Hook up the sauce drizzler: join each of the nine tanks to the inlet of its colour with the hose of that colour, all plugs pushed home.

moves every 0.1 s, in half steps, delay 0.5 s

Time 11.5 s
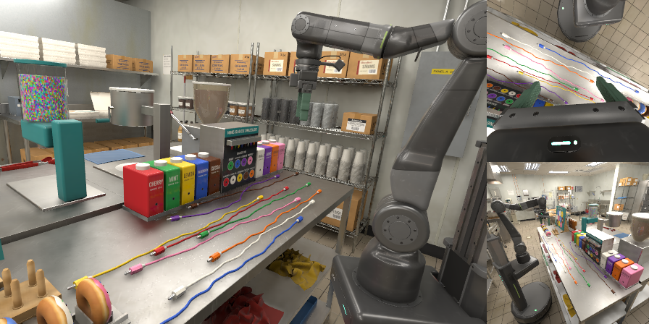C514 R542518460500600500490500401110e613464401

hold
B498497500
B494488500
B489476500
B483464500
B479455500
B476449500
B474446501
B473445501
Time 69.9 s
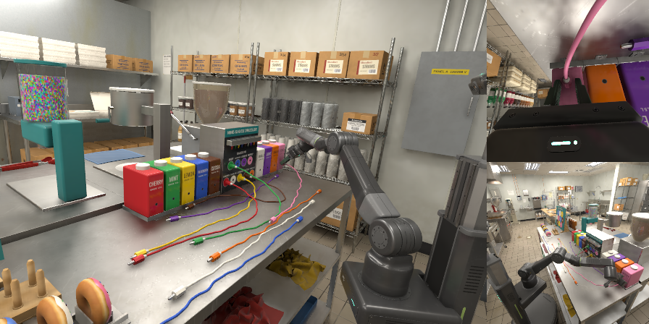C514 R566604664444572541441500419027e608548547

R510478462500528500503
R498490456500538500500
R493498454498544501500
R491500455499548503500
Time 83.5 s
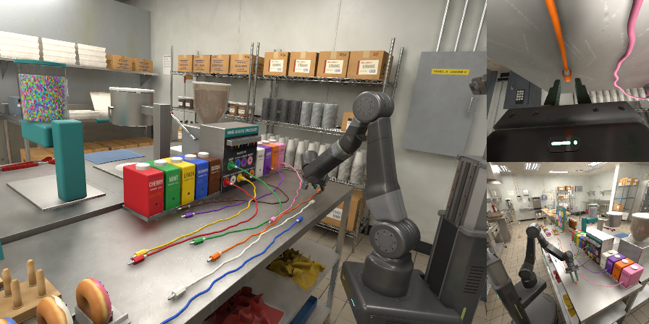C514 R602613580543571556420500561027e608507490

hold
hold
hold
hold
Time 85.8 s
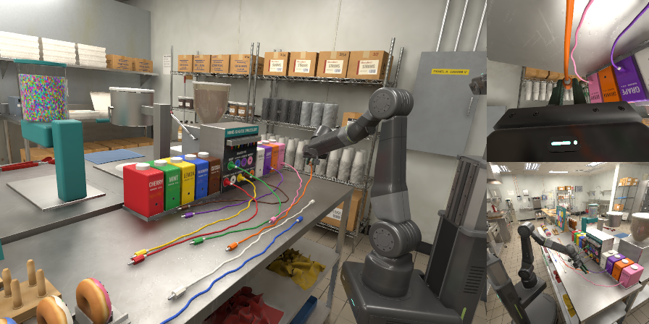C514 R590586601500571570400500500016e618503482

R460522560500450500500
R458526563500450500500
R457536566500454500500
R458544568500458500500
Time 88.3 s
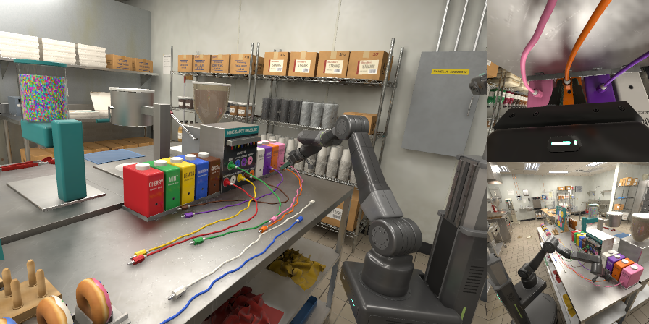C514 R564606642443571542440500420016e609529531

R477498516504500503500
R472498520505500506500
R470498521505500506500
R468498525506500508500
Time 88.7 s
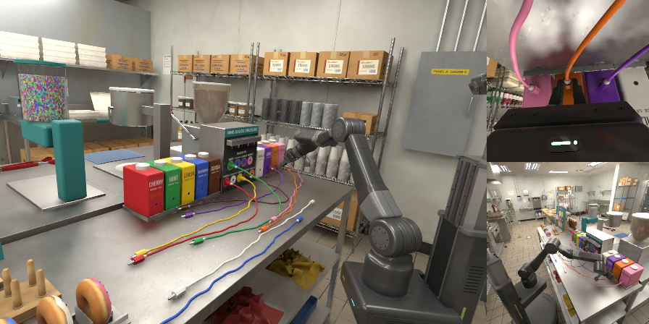C514 R558605646444571541441500420016e606534534

R468498525
hold
R480496514506502504500
R488498508504502500500
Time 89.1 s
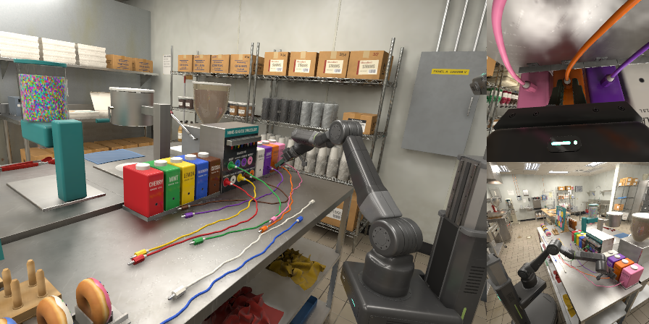C514 R556605648443571541441499419016e605536536

R496498502502502499500
R501498497502502499500
R503498496
hold
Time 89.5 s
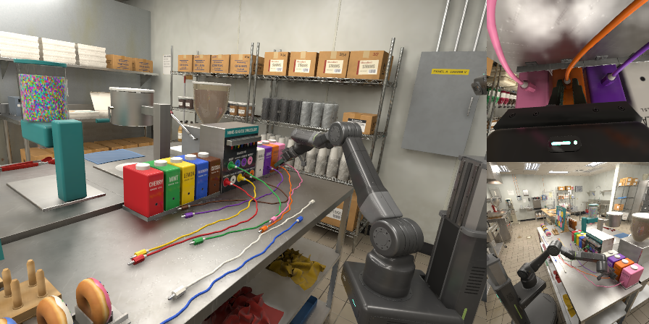C514 R555605649442570541442499419016e604537537

hold
R501498497500500500511
hold
hold
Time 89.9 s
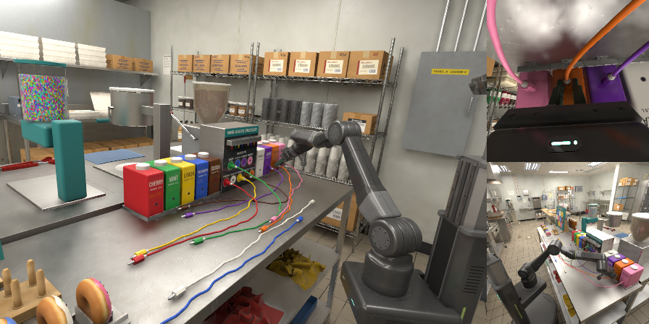C514 R555605649443571541441500419016e604536536

hold
R507490492
R516478483
R519468466500496500500
R515466444500490500500
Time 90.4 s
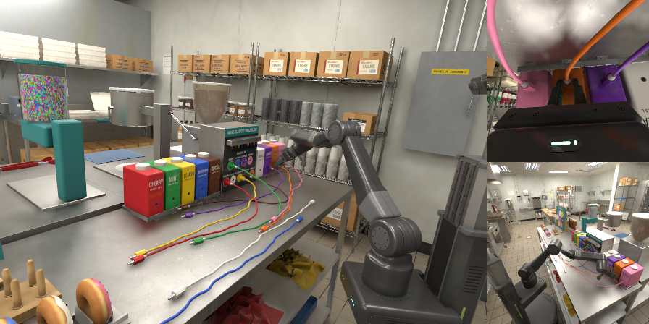C514 R555605649443571541441500419027e604536535

R503472420500482500500
R489480401500476500500
R478488388500470500500
R475492381499468498500
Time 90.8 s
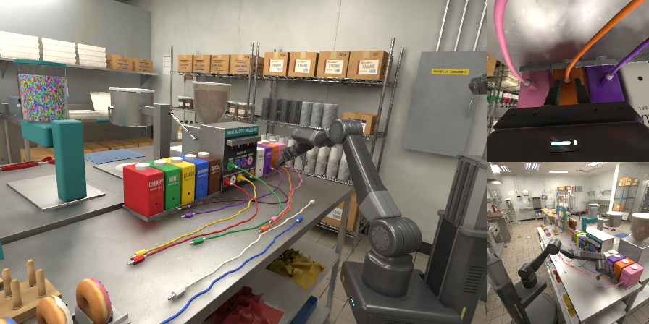C514 R557602646443571541441500419027e606532532

R475496381499468498500
R475498381500468500500
R475500381498468501500
R474498379498468501500
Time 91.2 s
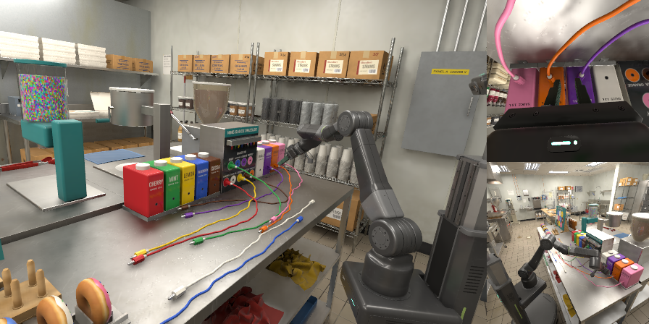C514 R557597627438571533454500411027e610521520

R474498379500468500500
R475498381500468500500
R475500381498468501500
R475500381500468500500
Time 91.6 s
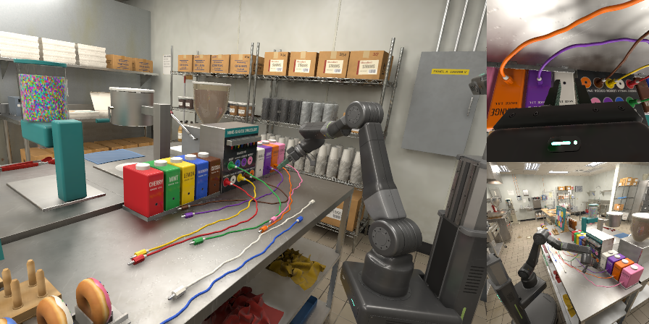C514 R552596605432571519473501404027e611515510

R475500381499468498500
R475500381497468499500
R475502381498468501500
R477502382500468500500
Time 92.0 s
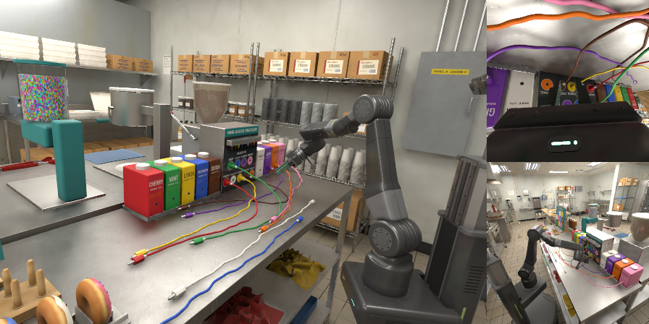C514 R546596575429571501500501400027e613508496

R477504382500468500500
R475506381500468500500
R476504383500468500500
R477504382498468501500
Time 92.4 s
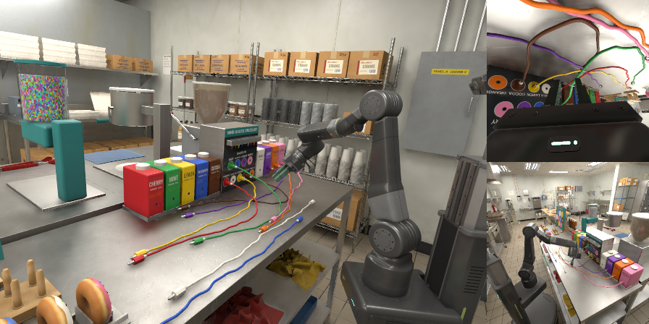C514 R541597552431571486521500402027e613505488

R477504382498468501500
R477506382500468500500
R477504382500468500500
R477504384498468501500
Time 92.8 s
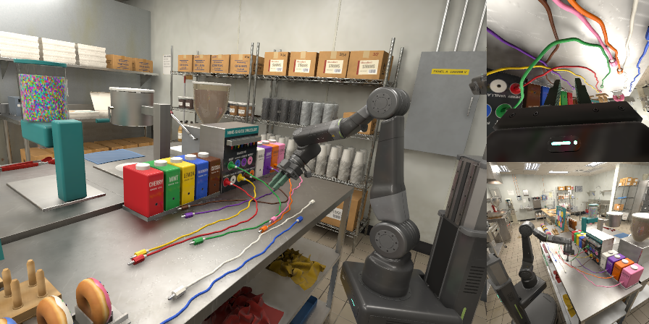C514 R535598526436571470543500410027e614503478

R479504394498472501500
R483504410500478500500
R488502439500484500500
R495500476
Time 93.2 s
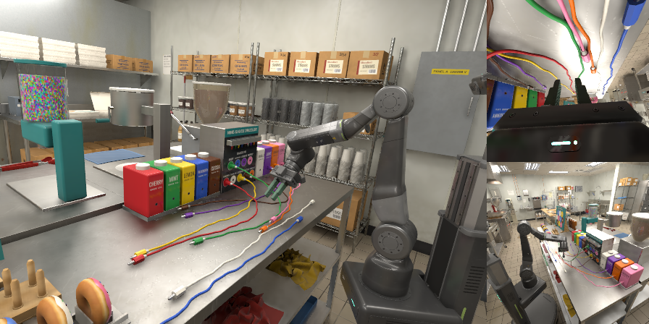C514 R530599500446571455564500423027e615502472

hold
hold
R502500499
R500512496496500496500
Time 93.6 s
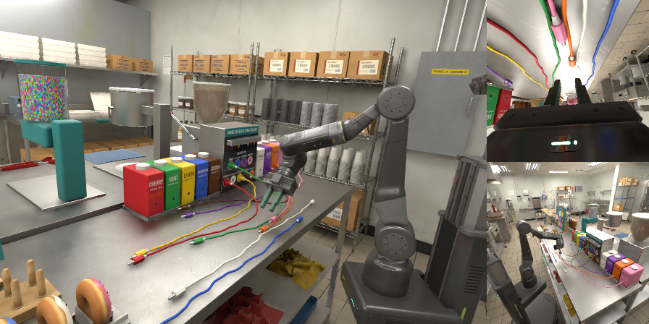C514 R525600477456571445579500438027e614502468

R499532494492500488500
R498548492490500485500
R497554490489502487500
R498550492493502490500
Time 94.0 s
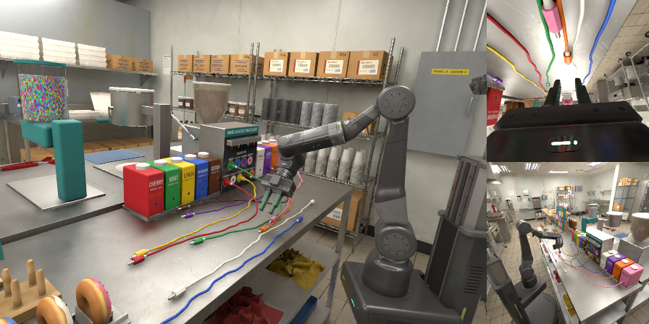C514 R525600474458571443581500441027e613502467

R500538496
R501522497
R502508499
hold
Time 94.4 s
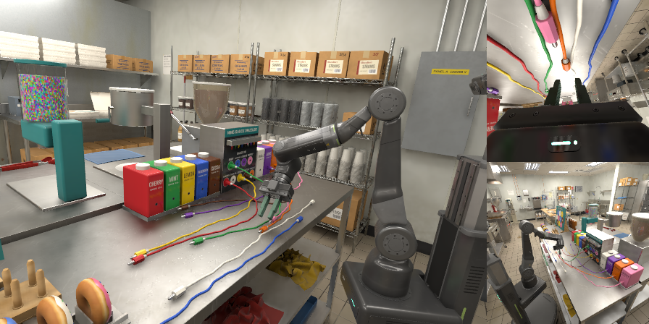C514 R525607473463571440580491441027e606503470

R503500501500500500473
hold
R502500499
hold
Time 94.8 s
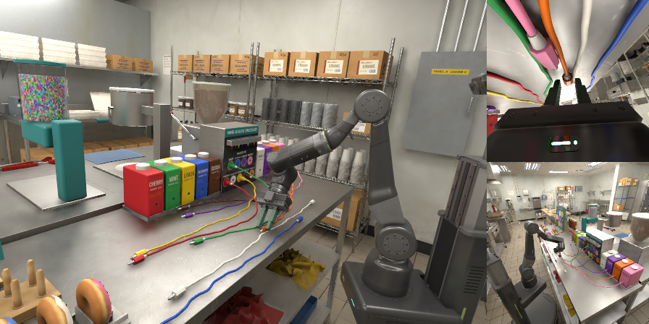C514 R524615472466570438579486441027e599506473

hold
hold
R500502500501500502508
hold
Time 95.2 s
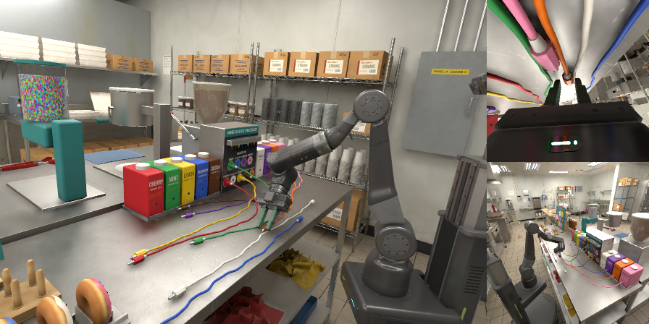C514 R524615472466570437579486441019e599506474

hold
hold
hold
hold
R504500503
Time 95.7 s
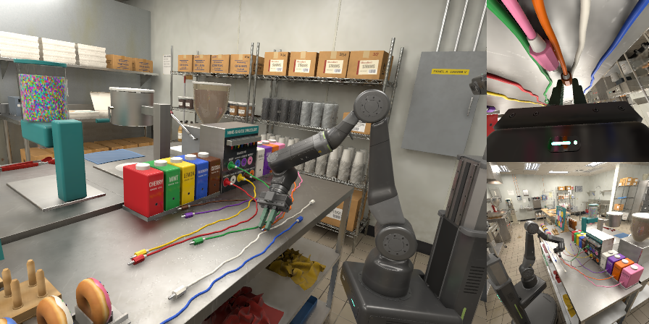C514 R524615472465570437579486441016e599506474

R508500507
R511500513
R512500516
R511500513
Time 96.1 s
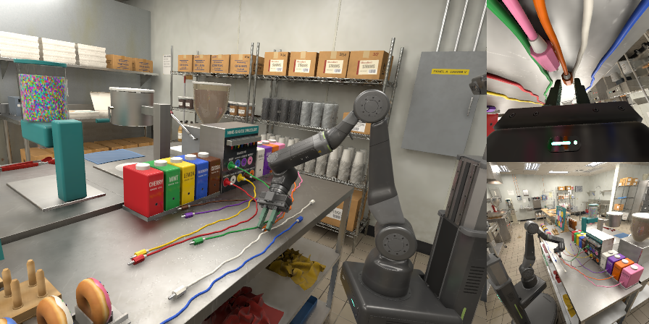C514 R524615472465570437579486441024e599506474

R507500505
hold
hold
R502500499502500499476
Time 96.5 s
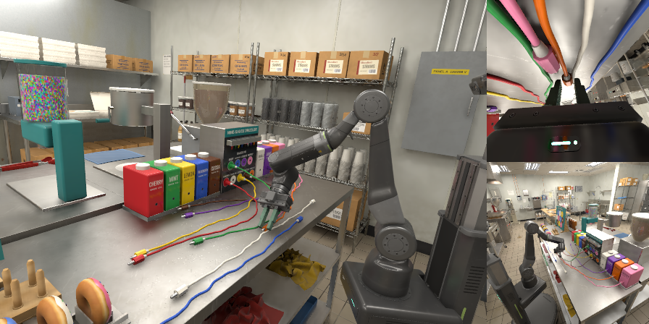C514 R525615473465570437579486441024e599506474

hold
hold
hold
R500502500500500500500
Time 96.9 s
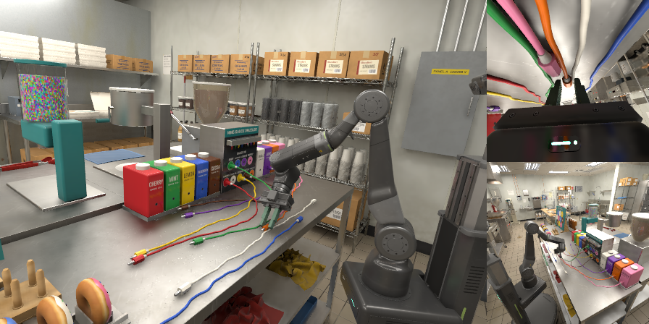C514 R527615475465570437579486441024e600506475

hold
hold
hold
R499474503
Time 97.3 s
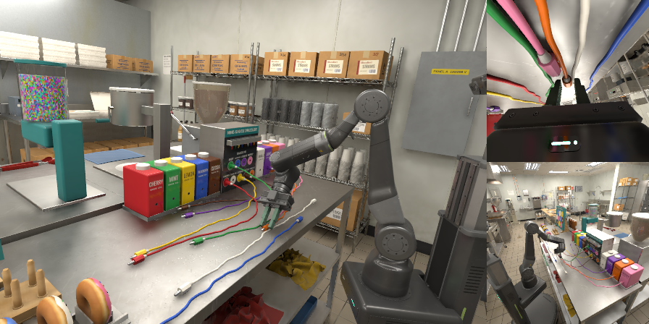C514 R527615475465570438579486441017e600506475

R499444507501502502500
R503422519501510502500
R504412536501518502500
R504412558503528501500
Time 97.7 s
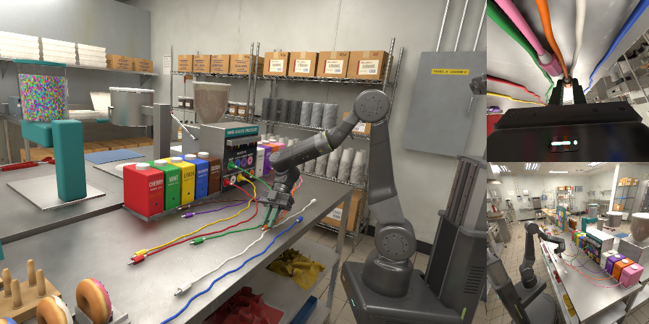C514 R527615475466570437579486441016e600506475

R502422577503536501500
R504442589502542504500
R504460598504546503500
R504478603504548503500
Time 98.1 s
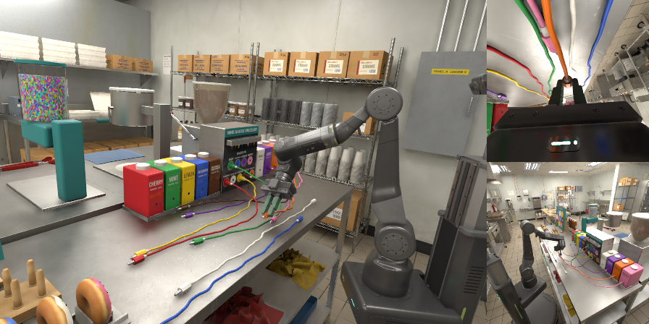C514 R527602479462570440576487436016e607503471

R505492605505548502500
R504500607505548502500
R505500609505548502500
R506502613504548500500
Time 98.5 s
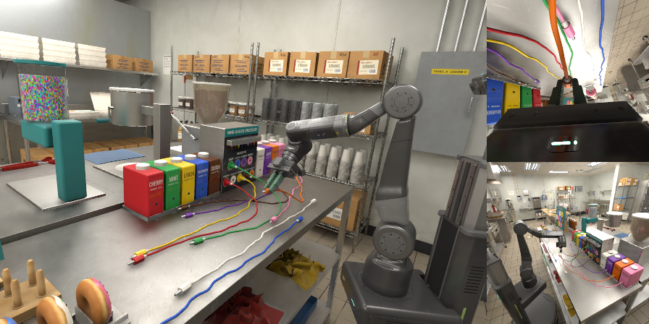C514 R528586499443570457551489415016e621501467

R507502615504548500500
R506506617506548499500
R506512615506546499500
R506520615506544499500
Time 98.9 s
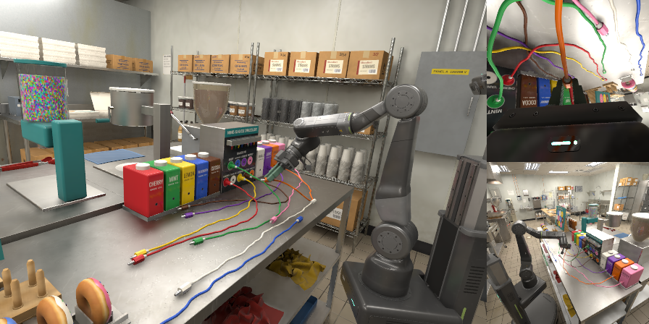C514 R529585520432570479522492403016e622501468

R507528615504542498500
R506530613504540498500
R506534611505538497500
R506538606505532497500
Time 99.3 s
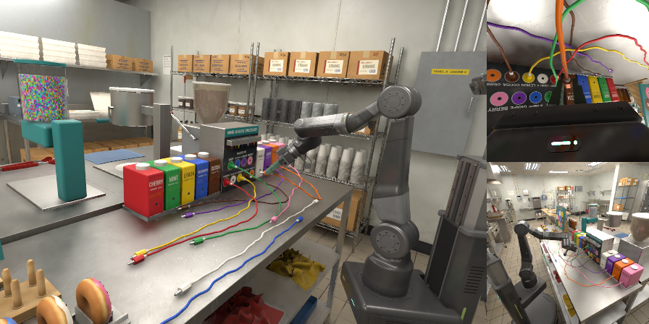C514 R530587549430571510482495402016e618502474

R502542599504526498500
R495546580502520499500
R486548558502512499500
R483542533
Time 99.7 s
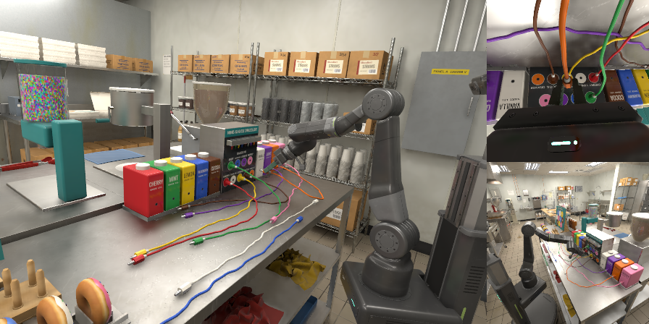C514 R532592572436571529456498410016e612504482

R483534515
R489518505
hold
hold
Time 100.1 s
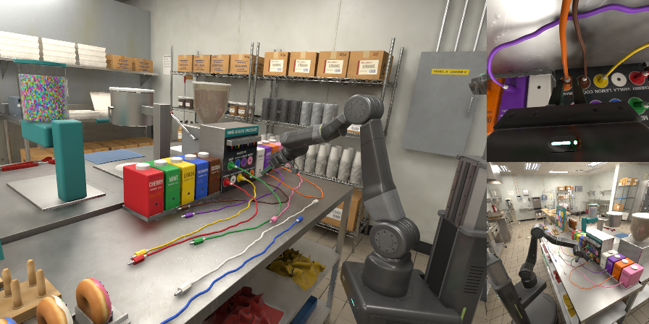C514 R532601592443571541441499419016e603510495

hold
R493494504
R484488512499500498500
R478488515
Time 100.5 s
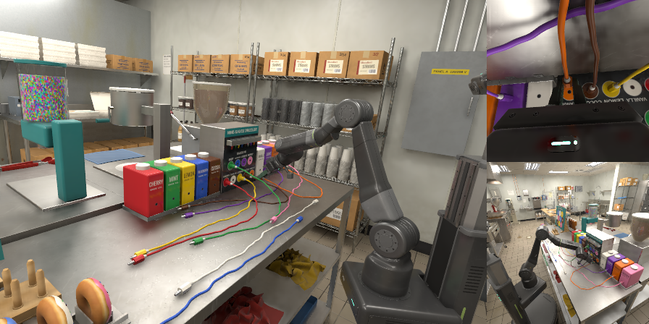C514 R529608596444571542440500420016e598514501

R477492516
R477494516
R478496515
R478498515502502504500
R474498520504502504500
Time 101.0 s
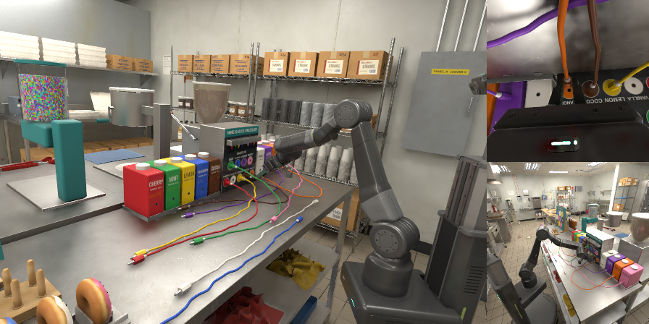C514 R527606597444571542440500420016e597515502

R472498520505500506500
R470498521505500506500
R471498523
hold
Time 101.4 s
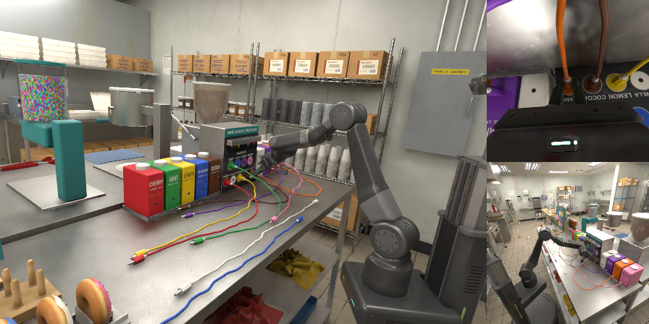C514 R521606601444572542440500420016e593518505

R479498517
R486498512504500504500
R494498505504500503500
R500498500503500501500
